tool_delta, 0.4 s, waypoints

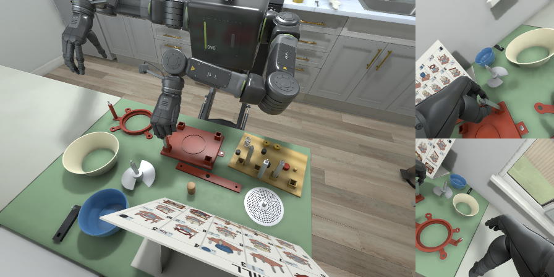R -387 331 613, 0 100 0, -33 0 -94, 96, tips 15 -12 123, 21 106 124, 4 106 125, -13 107 122, -28 104 102. L -129 462 408, -1 100 -2, 29 2 96, 1, tips 15 -36 124, 18 -59 125, 7 -45 62, -10 -43 56, -22 -42 51. Base. Camera 562, 2 76 65, 100 -3 0

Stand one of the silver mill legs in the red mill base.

R500500500t500500500r500500500 L498502522499500500499t504478491i502521491m500500500r500501500l501500500 B500500500
